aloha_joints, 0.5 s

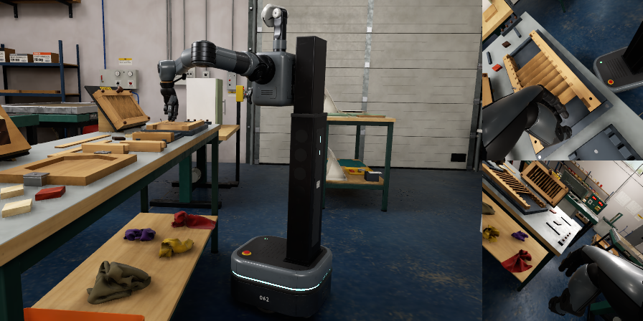R joints -16 54 44 121 86 -93 -23, 401 -482 995, 0 1 -100, 87 50 1, 52, tips 17 12 124, 27 81 125, 6 81 125, -16 81 121. L joints 39 94 -41 125 99 -76 -26, 446 330 937, -19 44 -88, -32 82 48, 14, tips 17 -31 124, 25 -62 125, 6 -62 124, -13 -40 66. Torso joints 616. Base. Camera -726 1844 1051, 46 -87 -17, -88 -47 2
[0.689, 1.638, -0.707, 2.179, 1.720, -1.335, -0.457, 0.15, 0.017, -0.031, 0.124, 0.025, -0.062, 0.125, 0.006, -0.062, 0.124, -0.013, -0.040, 0.066, -0.271, 0.940, 0.761, 2.113, 1.498, -1.620, -0.400, 0.54, 0.017, 0.012, 0.124, 0.027, 0.081, 0.125, 0.006, 0.081, 0.125, -0.016, 0.081, 0.121, 0.616, 0.000, 0.000, 0.000]

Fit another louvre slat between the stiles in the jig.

[0.499, 2.101, -0.762, 2.104, 2.194, -0.999, -1.031, 0.15, 0.017, -0.031, 0.124, 0.024, -0.063, 0.124, 0.006, -0.062, 0.124, -0.013, -0.040, 0.066, -0.271, 0.941, 0.760, 2.114, 1.496, -1.619, -0.399, 0.55, 0.017, 0.012, 0.124, 0.027, 0.082, 0.125, 0.006, 0.082, 0.125, -0.016, 0.082, 0.121, 0.616, 0.000, 0.000, 0.000]
